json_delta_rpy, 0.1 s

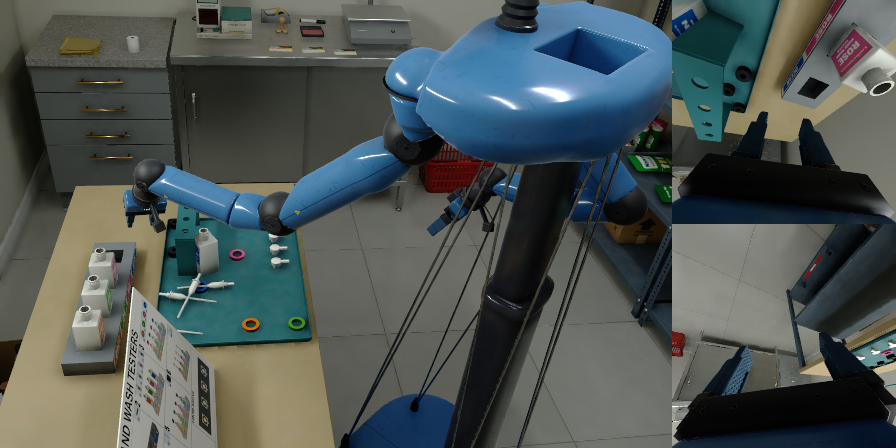R 211 -215 129, 52 0 -85, 0 100 0, 94. L 724 419 175, 49 -11 -86, 41 90 12, 45. Base. Camera -500 1137 1160, 51 -63 -58, -74 -67 7

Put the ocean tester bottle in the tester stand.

{"left": {"position": {"x": -5.8, "y": -14.3, "z": 0.2}, "rotation": {"roll": 0.6, "pitch": 1.1, "yaw": -7.9}}}
